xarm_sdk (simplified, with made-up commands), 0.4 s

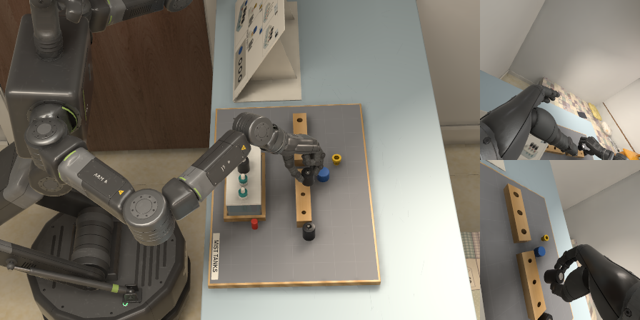R 644 -236 118, 22 -30 -93, 82 57 1, 24, tips 15 26 124, 24 66 125, 6 65 125, -10 42 57, -22 42 51. L 573 214 415, 20 -95 -24, -97 -22 5, 96, tips 15 12 123, 21 -106 124, 4 -106 125, -13 -107 122, -28 -104 102. Base. Camera 558 -1422 1637, -4 63 -77, 100 -2 -7
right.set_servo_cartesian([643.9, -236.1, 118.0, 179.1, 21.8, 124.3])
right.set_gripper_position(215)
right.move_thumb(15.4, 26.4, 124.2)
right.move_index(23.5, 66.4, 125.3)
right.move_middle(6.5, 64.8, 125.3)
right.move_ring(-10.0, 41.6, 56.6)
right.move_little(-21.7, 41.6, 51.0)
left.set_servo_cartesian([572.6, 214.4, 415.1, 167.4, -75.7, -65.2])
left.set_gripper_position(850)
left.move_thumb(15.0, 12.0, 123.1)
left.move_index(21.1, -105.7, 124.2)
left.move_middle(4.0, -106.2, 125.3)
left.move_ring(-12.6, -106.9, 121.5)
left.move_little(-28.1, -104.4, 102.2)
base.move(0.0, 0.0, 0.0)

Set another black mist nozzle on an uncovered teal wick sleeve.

right.set_servo_cartesian([544.8, -226.9, 150.2, 179.3, 20.6, 117.7])
right.set_gripper_position(82)
right.move_thumb(16.1, 37.8, 121.6)
right.move_index(22.8, 61.3, 124.1)
right.move_middle(6.2, 59.0, 124.0)
right.move_ring(-10.2, 42.8, 55.4)
right.move_little(-21.5, 41.9, 50.5)
left.set_servo_cartesian([573.0, 214.4, 414.9, 167.3, -75.6, -65.1])
